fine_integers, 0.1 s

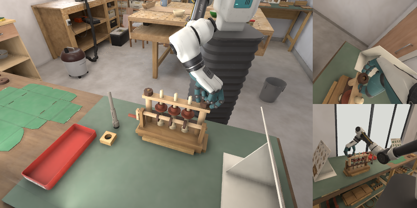R 577 -257 233, 1 -1 -100, 48 88 0, 34, tips 15 22 124, 23 70 125, 7 72 125, -10 40 66, -21 39 59. Base. Camera 1037 -431 607, -76 0 -65, -1 100 1
57734,-25662,23297,7713,30374,-98,3438,1520,2161,12412,2334,7015,12520,655,7183,12493,-965,4028,6625,-2147,3898,5947,0,0,0

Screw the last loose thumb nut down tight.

57725,-25714,23406,5130,30977,24,2948,1520,2446,12412,2326,6868,12503,655,6792,12494,-964,4023,6585,-2126,3902,5869,-1,-2,1
